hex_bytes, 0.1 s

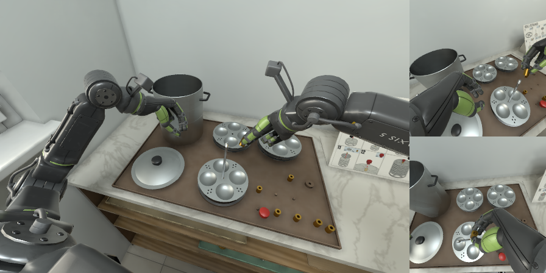R 120 338 350, -64 77 4, 53 39 75, 9, tips 14 35 124, 24 61 125, 6 58 125, -10 42 56, -22 42 51. L -75 338 392, 46 87 -19, -39 1 -92, 12, tips 15 -33 124, 24 -60 125, 6 -60 125, -10 -40 66, -22 -39 59. Base. Camera 1437, 0 68 73, 100 0 0

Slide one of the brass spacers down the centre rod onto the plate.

87E8007FA7C272A668FFF800800800800800800800800800800800800800800800800800800800800800DEE800800800800800800800800800800800800800800800800800800
